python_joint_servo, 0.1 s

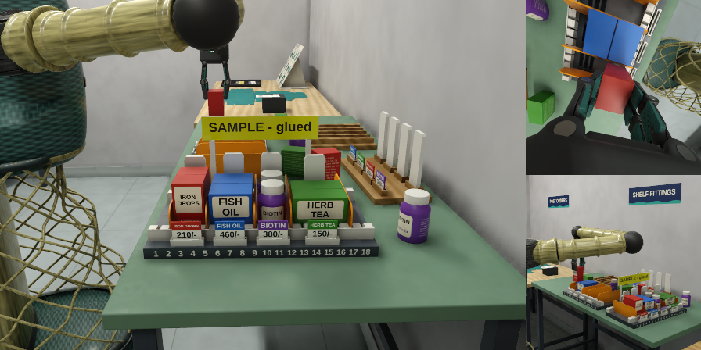R joints 99 51 91 129 -81 -92 7, 555 -142 187, 0 0 -100, -95 32 0, 44. Torso joints 609. Base. Camera 223 -1395 384, 33 88 -33, 93 -36 -1
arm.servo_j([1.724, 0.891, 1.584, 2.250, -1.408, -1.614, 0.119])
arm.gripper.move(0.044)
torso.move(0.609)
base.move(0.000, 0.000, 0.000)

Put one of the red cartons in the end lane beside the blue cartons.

arm.servo_j([1.715, 0.898, 1.572, 2.256, -1.434, -1.594, 0.126])
arm.gripper.move(0.041)
